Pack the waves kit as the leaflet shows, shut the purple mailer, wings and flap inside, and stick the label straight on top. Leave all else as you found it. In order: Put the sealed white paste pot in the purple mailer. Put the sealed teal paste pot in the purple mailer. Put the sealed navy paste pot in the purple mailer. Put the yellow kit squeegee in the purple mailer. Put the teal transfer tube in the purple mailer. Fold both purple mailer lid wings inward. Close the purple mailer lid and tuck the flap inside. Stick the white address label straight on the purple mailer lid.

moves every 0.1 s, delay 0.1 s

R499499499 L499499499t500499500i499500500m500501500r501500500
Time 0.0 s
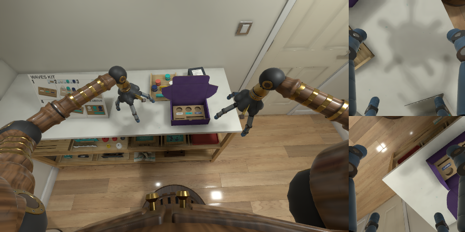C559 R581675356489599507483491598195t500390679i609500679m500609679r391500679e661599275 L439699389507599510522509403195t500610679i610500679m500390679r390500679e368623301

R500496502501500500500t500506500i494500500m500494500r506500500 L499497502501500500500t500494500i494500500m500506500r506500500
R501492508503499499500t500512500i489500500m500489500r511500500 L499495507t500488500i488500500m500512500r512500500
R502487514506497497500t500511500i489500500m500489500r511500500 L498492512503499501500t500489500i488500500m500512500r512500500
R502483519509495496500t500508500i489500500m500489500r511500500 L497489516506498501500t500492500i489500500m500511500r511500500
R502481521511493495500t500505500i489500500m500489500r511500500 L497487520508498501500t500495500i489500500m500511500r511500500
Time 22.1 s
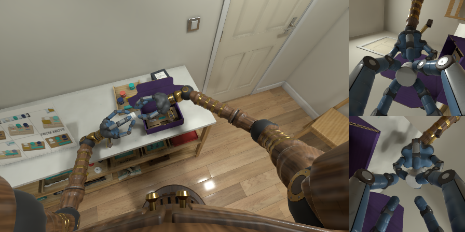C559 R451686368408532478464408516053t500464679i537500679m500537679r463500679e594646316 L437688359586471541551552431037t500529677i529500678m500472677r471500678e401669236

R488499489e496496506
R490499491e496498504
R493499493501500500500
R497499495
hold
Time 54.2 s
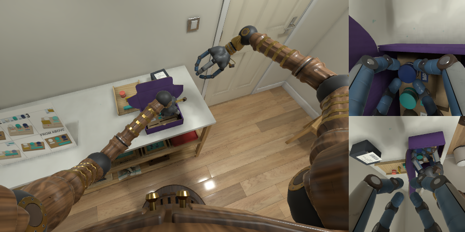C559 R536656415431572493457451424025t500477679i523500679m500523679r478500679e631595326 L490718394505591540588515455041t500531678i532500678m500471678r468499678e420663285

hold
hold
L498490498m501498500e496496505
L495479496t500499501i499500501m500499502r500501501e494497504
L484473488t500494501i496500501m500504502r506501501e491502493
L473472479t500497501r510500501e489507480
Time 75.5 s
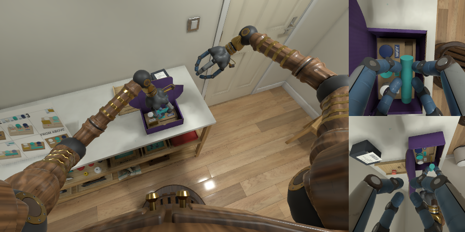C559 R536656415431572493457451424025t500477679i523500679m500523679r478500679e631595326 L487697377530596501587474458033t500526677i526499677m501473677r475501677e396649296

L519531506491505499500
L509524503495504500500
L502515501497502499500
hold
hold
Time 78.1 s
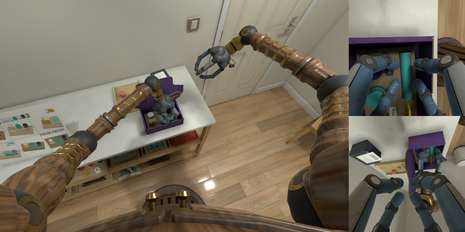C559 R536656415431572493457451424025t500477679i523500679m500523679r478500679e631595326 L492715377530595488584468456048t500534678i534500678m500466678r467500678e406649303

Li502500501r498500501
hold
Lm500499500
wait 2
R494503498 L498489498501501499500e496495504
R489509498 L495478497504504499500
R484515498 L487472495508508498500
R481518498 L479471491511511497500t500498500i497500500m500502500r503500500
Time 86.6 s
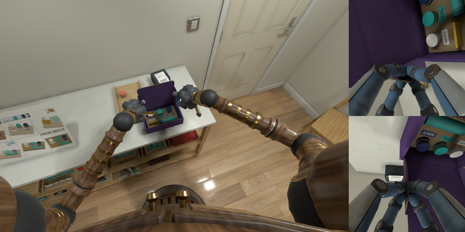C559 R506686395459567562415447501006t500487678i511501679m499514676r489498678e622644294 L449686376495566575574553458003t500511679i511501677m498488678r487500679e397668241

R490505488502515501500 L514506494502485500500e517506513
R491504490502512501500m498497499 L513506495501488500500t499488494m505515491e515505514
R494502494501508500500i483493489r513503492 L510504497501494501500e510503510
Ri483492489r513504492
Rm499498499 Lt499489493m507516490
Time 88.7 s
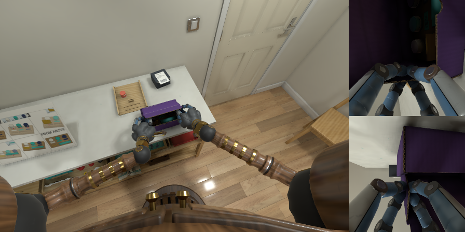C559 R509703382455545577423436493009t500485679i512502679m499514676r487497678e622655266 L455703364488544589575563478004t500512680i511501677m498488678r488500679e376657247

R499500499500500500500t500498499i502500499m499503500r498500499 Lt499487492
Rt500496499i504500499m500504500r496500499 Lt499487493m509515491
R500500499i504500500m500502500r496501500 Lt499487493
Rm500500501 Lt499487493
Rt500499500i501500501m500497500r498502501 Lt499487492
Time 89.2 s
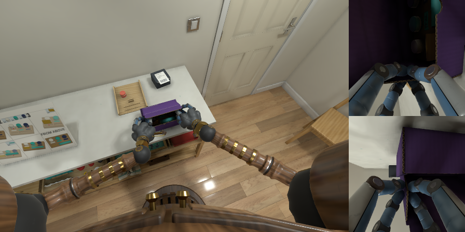C559 R509703382455545577423437493017t500481678i515502678m498518676r484496678e622655265 L455703364488545589575563478004t500512680i511501677m498488678r488500679e376657247

R501498498m500496500 Lt499487492
R505494491t500501500 Lt499487493r511503494
R510489482499500500500 Lt499487493
R515485475495501499500 Lt499487493m509514492
R516481471490502498500i502499500m500501500 Lt499487492i488499493
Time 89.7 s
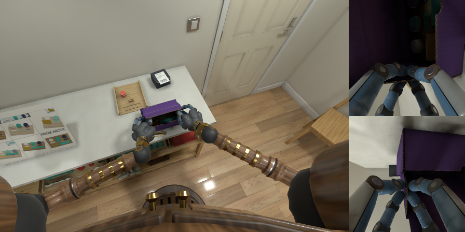C559 R511701378455546577423436493013t500481678i516502679m498514676r482498678e626653263 L455703364489545589575563478004t500512680i511501677m498488678r488500679e376657246

R515476470487502497500t500499501i503499500m501503501r499501500 Lt499487492
R510473469486502497500t500497501i505499500m501506502r497501500 Lt499487492
R502471469487503497500t500495500i506499500m501508502r495501500 Lt498487493i489499494
R493469471491503497500t500496500 Lt498487493
R481470477496504498500i503499500m501504501 Lt498487492i489499493
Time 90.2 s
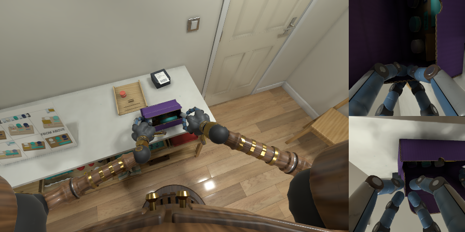C559 R517687359462565566420441512023t500478679i522501679m499521678r479499678e637642269 L455703364488545589575563478004t500512680i511501677m498488678r488500679e376657247

R470472484501505499500 Lt498487492
R462475490506505499500r499501500 Lt498487492
R457477495511505500500 Lt498487492
R459482498513506501500m500501500 Lt498487492
R464488499514506502500e458527495 Lt498487492
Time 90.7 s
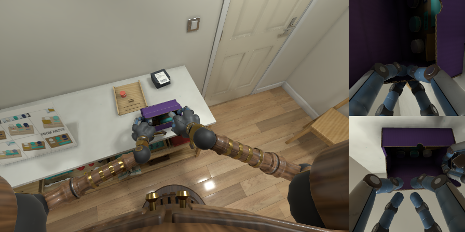C559 R501674354467561572421441514027t500476679i524500679m500523679r476500678e621654272 L455703364488545589575563478004t500512680i511501677m498488678r488500679e376657247

R473497499512504502500e470518494 Lt498487492
R482504499509503501500e482510496 Lt498487492
R491504500505501501500e492505498 Lt498486492r510503494
Lt498486492
R501499499501500500500 Lt498486492
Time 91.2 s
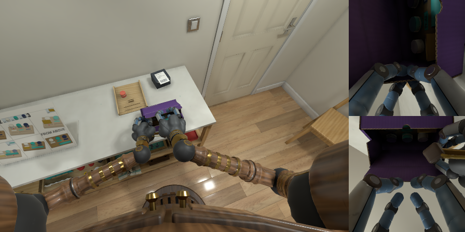C559 R488672354471546584423437508028t500476679i524500679m500524679r476500678e607663271 L455703364489545589575563478004t500512679i511501677m498488678r488500679e376657247

Lt498486492i488499493
Lt498486492r510503495
R500500500499500500500 Lt499485491i486499491m510516490r513503493
R499503503496500499500 Lt499483489i483499489m510519488r515503491
R499506506493499498500 Lt498483489m511519488r516503491
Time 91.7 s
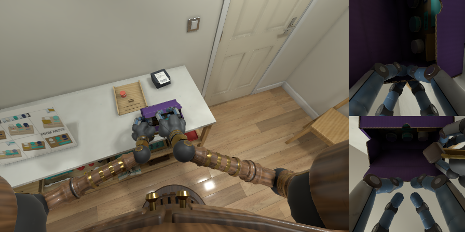C559 R488672355472547584423437509028t500476679i524500679m500524679r476500678e606663271 L455703364489545589575563478004t500512679i511501677m498488678r488500679e376657247

R497508510492499497500 Lt498483489
R496510513492500497500 Lt498483489
R496509513493500497500 Lt498482489r515503491
R496508511495500498500 Lt498482489
R499504506 Lt498482489i482499488m512519488
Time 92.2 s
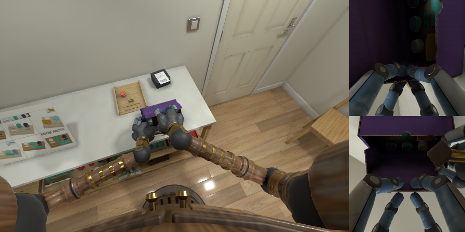C559 R487678361474559576419443517028t500476679i524500679m500524679r476500678e597667272 L455703364488545589575563478004t500511679i511501677m499488678r488500679e376657247

R500501501499500500500 Lt498482489
R501499499 Lt498482489
Rt500503500i497500500m500498500r502500500 Lt499487492i486499491m504515492r511502494
Rt500505500i495500500m500495500r504500500 Lt500495497i495500497m503505497r504501498
Rt500505500i495500500 Lt500501500i501500500m500499500r499500500
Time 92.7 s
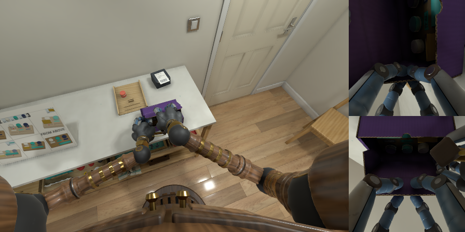C559 R486679362474561575419444518025t500478679i523500679m500523679r477500679e596667272 L455703364488545589575563478004t500512679i511501677m498488678r488499679e376657247

Rt500505500i495500500m500495500r504500500 Lt500501500i501500500r499500500
Rt500505500i495500500m500495500r505500500 Lt500502500i502500500m500498500r498500500
Rt500505500i494500500m500495500 Lt500502499i502500499m501498499r498501499
Rt500501500i494500500m500495500r505500500 Lt500507499i505500500m501495499r495501499
Ri494500500m500494500r505500500 Lt500507499i506499501m501493500r494501499
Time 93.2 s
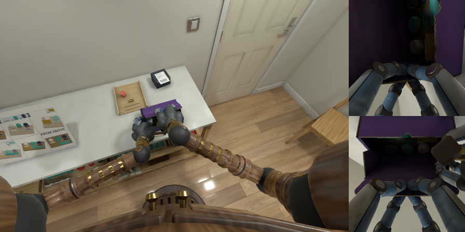C559 R486679362474561575419444518010t500486679i515500679m500516679r483500679e596667272 L455703364489545588574563477011t500515679i514501677m498485678r485499679e376656247

Ri496500499m500499499r505500500 Li504499502m501494501
Rt500504498i495500497m500495497r504500498 Lt500501500m501498501r498500501
Rt500509496i487501492m501488493r511500493 Lt500499500i501499501m501501501
Rt500514492i480501487m501481488r518499488
Rt500513492i479501486m501479487r519499487 L501499497
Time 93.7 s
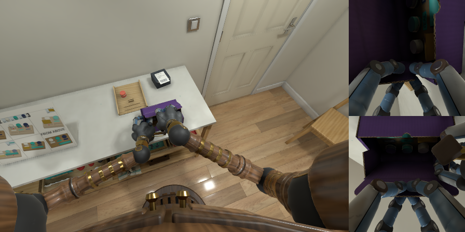C559 R486679362474561575419444518005t500488678i512499679m499513679r487501678e596667272 L455703364489546588574563477021t500520679i519500679m500479679r480500679e376656247

Rt500508495i485501491m501486492r512499492 L503495488
Rr512499493 L505490478
L505489473498500500500e491493500
L501490474496500499500t500498500i498500500m500503500r503500500e481484516
L486494483494500497500t500498499i497500499m500504498r504500498e471475515
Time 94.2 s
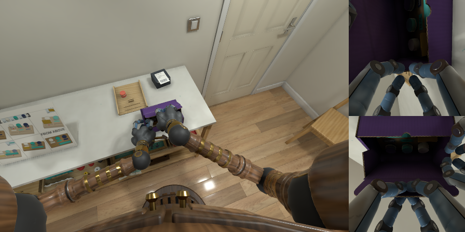C559 R486679362474561575419444518004t500488678i511499678m499512678r487501678e596667272 L457700355490548587575562475020t500520679i519500679m500480679r480500679e373655246

Re499501497 L469499493492501496500t500494497i490500495m500510495r510500495e465470502
L456500502489501495500t500499500i499500499m500502499r501500499e461464495
Rt500509495i484501490m501484491r514499492 L451498510488501495500t500496498i494500497m500507497r506500497e460459498
Rt500508496i486501492m501486492r512499493 L455496522488502494500t500493496i489500494m500512494r511500494e465457508
R501500499 L462494532488502494500t500489494i485500491m500516490r516500491e470457521
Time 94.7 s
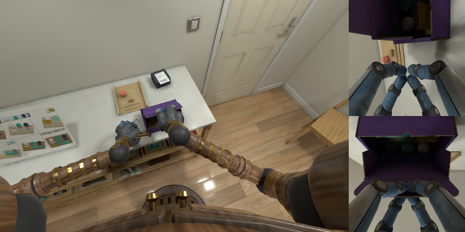C559 R486679362474561575419444518004t500488678i511499678m499512678r487501678e596667271 L435699357497565576579548462005t500514676i512500675m500489676r489500675e351632249

Rm502487492 L471493541488503494500t500504503i505500504m500494503r495500504e477458535
L480492546488503493500t500504502i503499502m500498501r497499502e483458545
L491492549489503493500t500502501i502499501r498499501e491460553
R501500499501500500500t500509494i484502490m502485491r514499492 L500493550490504493500t500501502i503500502m500496502r496499502e498461558
R501499500503500501500t500511493i482502488m502483489r516499490 L512494547490505493500m500496502
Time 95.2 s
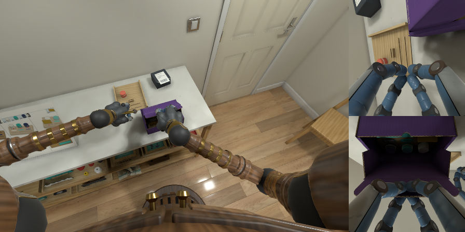C559 R486679362474561575419444518004t500488678i511499678m499512678r487501678e597667271 L426697379509578562581530451009t500516677i513500677m500487677r487500677e344615267

R501499500506500502500t500512493i480502487m502481488r518500489 L523495542490505493500t500501501i503500502
R501498501511500504500 L535498535491505492500e520478555
R501498501514500505500i481502488 L542501528491506492500
R501498501516500506500 L546503521491507493500
R500497501516500506500 L548505517491508493500e530492543
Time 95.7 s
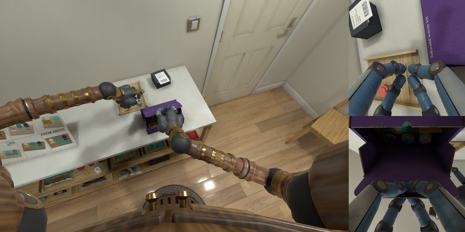C559 R486678363471545585423437507003t500489677i511499678m499512678r487501678e603665270 L443697399526585545579509439014t500517679i517500679m500483679r483500679e352600298

R500497501516500506500r518499489 L548508515492508493500e533496540
R500498501516500506500m503480487r518498489e508496501 L547511513492508493500e535502535
R500498502517500506500e507495508 L542513511492508493500e535509529
R499498503516499506500i481504488 L536512510494507494500e532514522
R498498502513499505500m504478486r518497488 L526510508496504496500
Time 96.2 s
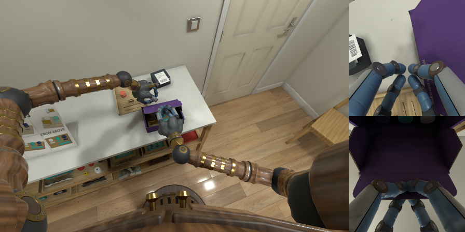C559 R485676364468515594430430488005t500489677i511498678m497513679r486502679e608662270 L468703406542587526568488428014t500517679i517500679m500483679r483500679e369600318

R500498501510500503500i481505488m505478486r519496488 L517508504498502498500
L509504501499501499500
Rr519495488 Lr500501500
hold
Ri481506488 Lr500501500
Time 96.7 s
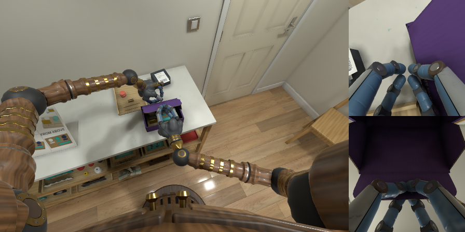C559 R485675365468505594432430480005t500489677i511498678m497514679r486502679e608663270 L475705408546586521565484426014t500517679i517500679m500483679r483499679e377604322

Rm506477485
Rr519494488
R500500499503500502500t500510494i484507490m506479487r516494490 L501500498r499501500
R500503499506501502500t500509495i486507492m506481488r515494491 L502500499500501500500
R501507498509502503500t500508496i487507493m506482489r513494492 L504501499500502500500r499502500
R501511498511503504500t500507496i488508493m506483489 L506503499501503500500
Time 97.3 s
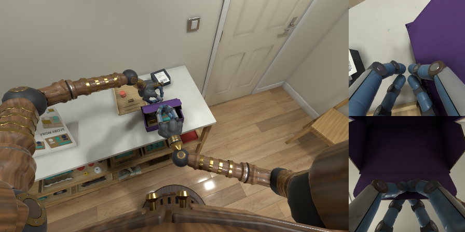C559 R485676365469500595432430478005t500489677i511498678m497514679r486502679e607663270 L475706409546586521565484425014t500517679i517500679m500483679r483500679e378604322

R501513498512503504500m506483490r512493493 L506503499r499501500
R501514499510502504500i488508494m506484490 L504502499500501500500
R500516500506501503500t500506496i489508494r511493493 L502501499500501501500r499501501
R500518502503500501500i488501493m505486492r510494495e489504499
R500518504502500501500t500503499i494500497m502494497r504497498
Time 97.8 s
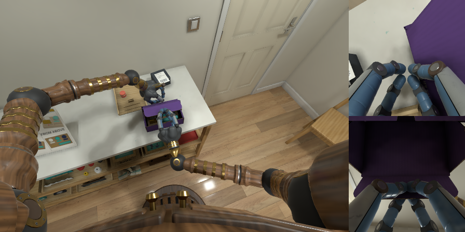C559 R485684365472483594435430468004t500489677i511500678m498513678r487501678e600666270 L477707409546587520562485423014t500517679i517500679m500483679r484499678e380605324

R499517507t500500501i500499500m499501501r499501501 L501500499501500500500r498502501
R498516508t500499500i502499500m499503501r498501501
R499515509t500498499i502500499m500503500r497500500 L501500498502500500500
R499513509t500501499i500499499m501499499r501499499 Lr497502501
R499511509498500499500t500500499i500499500m502499500r501498500 L501500498
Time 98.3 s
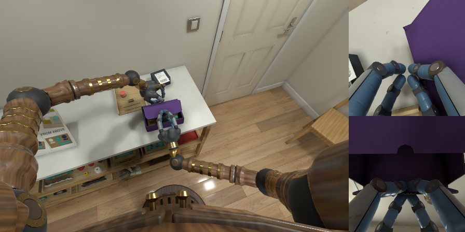C559 R484692368472481594436430467011t500486678i513499678m495517680r482505679e596667271 L477707409546586521562487423014t500517679i517500679m500483679r485499678e380605323

R499510508496500499500t500495499i506500500m504504499r497496499 L501500498501499500500r496503502
R499509507494501498500t500488499i514501500m506509498r492494498 L501500498502499500500r495504502
R500507505492500497500t500484499i519502499m506511497r489494497e501501494 L501500498502500500500
R501505502490500497500t500486499i517502499m511511498r489492498 L501500498502500500500r495504502
R502503500488500497500t500493501i510501500m508509500r491491500 L502500497502499501500
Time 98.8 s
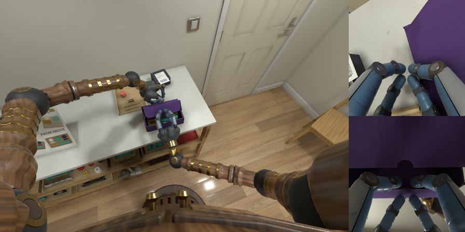C559 R483696371472489595435430472037t500471678i528500678m495528677r472506677e595668270 L477707409545586524562489422014t500517679i517500679m500483679r485500678e379605323

R502502498487500496500t500502501i500500501m509505500r495491500 L502500497503499501500r494503502e499497501
R503503496485500495500t500505501i495500501m507502501r497491501 L502500497505500501500
R503503495483500495500m505500501r500492501 L502499496506500501500r494504503
R502503495483500495500m502498501r501495501e509494509 L501500495506500502500r494503503
R502503495482500495500m499497501r502497502e507493515 L501500495507500502500
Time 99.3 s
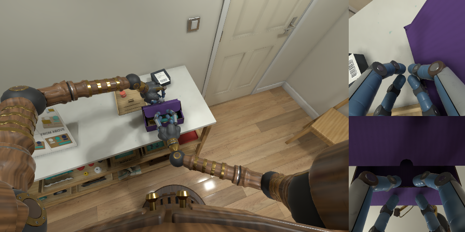C559 R484698369472516595429430491043t500471679i530500679m505534678r466497677e600667268 L477706408543585530562496422014t500517679i517500679m500483679r484500679e377604323

R502504494482500495500m498496501r503499502 L501500495508499502500
R502504494482500495500m497496500 L502501495509499502500r494503502e496509492
R501504495484500495500m496497500r503500501 L502501495508500502500
R500503496487499496500r502501501 L502501496506500501500
R500502497492499498500r501502501 L501501496504500500500
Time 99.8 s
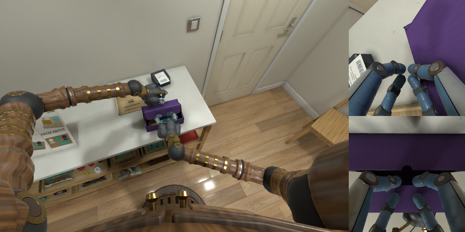C559 R485702365476547585423438512038t500471679i529500679m501529679r471495679e601665273 L477706408540582542562510422013t500516679i517500679m500483679r484500679e374607319

Rm499500500r500503500 L501501497
Rr499504500
Rm499500500r499504500
Rm499500501r498505501 Lt500501501r494504502
R501501499498500499500 L501502497502500501500
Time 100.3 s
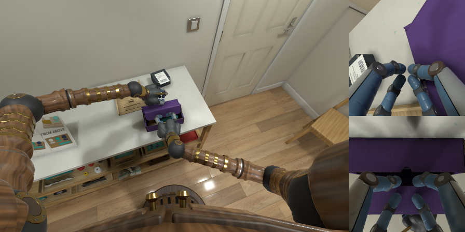C559 R485702365476549584423438514037t500471679i529500679m500528678r472498678e601665273 L477706407540581543562511422013t500516679i517500679m500483679r483500679e374608318

R501502498495500498500m499501501r497504501 L502502496505500501500
R501504497492500498500m499501501r497503501 L503502495508500502500t500501500
R501507496490501498500 L504502494511501503500
R501509494490501497500 L504503493513501503500e499530480
R501511494493500498500r496502501 L504503493514500503500
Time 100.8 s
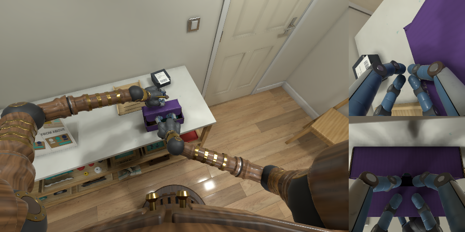C559 R486706363479561576420444523037t500471679i529500679m500528679r472501679e599666273 L478705407537576553560525424013t500516679i517500679m500483679r483500679e373616312

R501511494496500499500 L504503493513500503500
R502511493m499502500 L504503494513500503500t500503501
R503509491r496501502 L503503494513500502500r496504503
R504505489 L503504493515499502500
R504501486m499502501e506498496 L503504493516499503500t500503501r496504502e510540464
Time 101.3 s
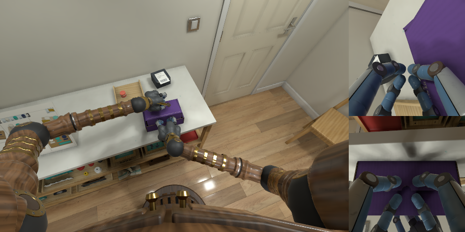C559 R487711359480564574420445525038t500471679i529500679m499529679r469501679e600665273 L479705405533564569558544431014t500517679i517500679m500483679r483500680e373632299

R505498483m500501500r500500501e507497496 L504504493517500504500e513539464
R505496482m501500500r503499499e508497498 L504504493518500504500r496505501e515539461
R505496482e508497499 L504504494517500503500
R505497482e507497499 L503504495514500502500t500501500
R505497482m500499500e508495503 L502504496511499502500
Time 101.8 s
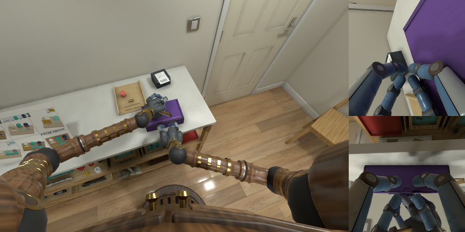C559 R490710350479564574420445525038t500471679i529500679m500529679r471501679e605663272 L479705403529545584553565446015t500518679i517500679m500483679r483499679e379648283

R505497485e508493510 L502503497508499501500r496506501
R504498489e507494512 L502504498505500501500t500502501r497505501
R502499493e504496509 L502505499504500500500
hold
Lr499504500
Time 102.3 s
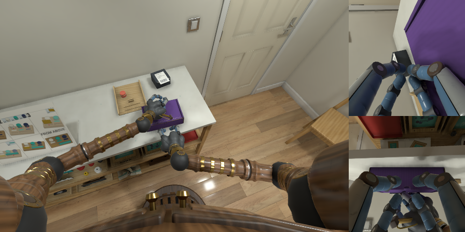C559 R491709345480564574420445525038t500471679i529500679m500529679r471500679e608661277 L479705403529541587553569450012t500515678i517500679m500483679r482501680e381651279

Lt500505501r499504500
Lt500505502
R506499502497500499500 L502501499
R516498505493501498500 L502494499t500506502r499503500
R526496509489502497500t500505500i495500500m500494500r506500500 L502488502503498500500
R535496512485502496500t500511500i489500500m500489500r512500500 L502486506501494500500t500501500r501499500
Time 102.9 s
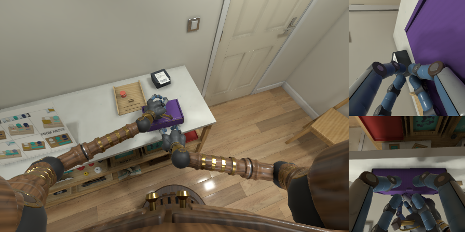C559 R494709345481568571419448528038t500471679i529500679m500529679r471500679e610660277 L480704403529540587552569450016t500519680i517500679m500483679r482503679e381651278

R541496513483503496500t500509500i491500500m500492500r509500500 L504490511498491500500t500497499r501497500
R544497514482504497500t500503499i494500498m500494497r506499497e517489501 L506494518497488499500r502497500
R546500513482504498500t500501500i498500500m500497499r503499499e517489499 L507497521497487499500e533511516
R548503512482504500500t500501500i498500499m500498499r503500499e520487499 L507500521497487499500e535509518
R551506512482504502500t500505499i494500498m500494498r506500498e523484497 L507502521497487499500t500505500i506500500m500494500r494499500e537508518
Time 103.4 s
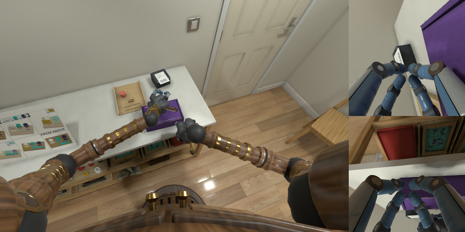C559 R519709352489589544419466548018t500480678i519500678m500518678r482500678e622651277 L482700412512544589562567459014t500517679i517500679m500483679r483501679e395656285

R552508512483504504500t500501501i499500501m500500501r501500501e524483494 L507505521498486499500t500509500i509500500m500491500r491500500e539506519
R551509513484502506500t500501500i499500500m500499500r501500500e524482494 L506506520498486499500r492500500
R548510517486501508500t500503498i495500498m500496498r505500498 L506507520498486499500t500504500
R539507524488500510500t500501500i500500501m500500501r499500501 L505507521499486499500
R527502533489499512500i501500501 L505508520499487499500
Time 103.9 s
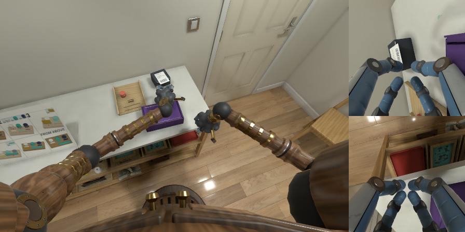C559 R546714360480597517425474561010t500485677i514500677m500514677r487500677e634642275 L484704424490549587573563473031t500526679i525500679m500475679r475500679e415657296

R514497539491497513500 L504507520500487499500
R503492543492496514500 L504507521500486499500
R497488542492495515500 L505507520500487499500
R495484538493494516500 L506506520500487499500
R493481534495493516500 L505505517500488499500
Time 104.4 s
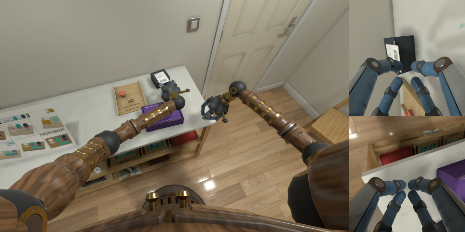C559 R550711379457590499428467561013t500484679i517500679m500516679r484500679e631638289 L486709434471550582578562490032t500526679i526500679m500474679r475500679e430652307

R492479531495493515500 L505503513500491499500
R492480526496493513500 L503500508501494500500
R493484519497494510500
R495489511498497506500 L499498499500500499500
R497494504
